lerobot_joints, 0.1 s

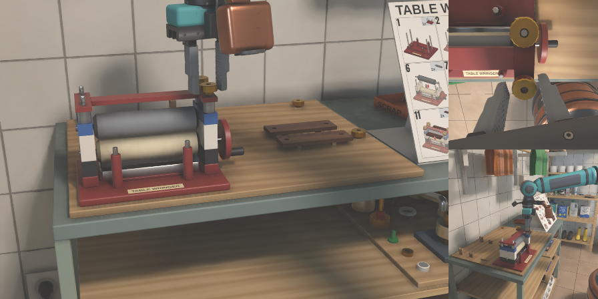R joints -25 13 87 0 80 -162, 722 313 930, 0 0 -100, 13 -99 0, 36. Camera -106 592 1149, 88 -32 -35, -35 -94 -1
{"j1.pos": -25.4, "j2.pos": 13.3, "j3.pos": 86.7, "j4.pos": -0.1, "j5.pos": 79.8, "j6.pos": -161.9, "grip.pos": 33}

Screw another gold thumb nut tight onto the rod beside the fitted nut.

{"j1.pos": -25.3, "j2.pos": 13.3, "j3.pos": 86.7, "j4.pos": -0.1, "j5.pos": 79.8, "j6.pos": -150.8, "grip.pos": 24}
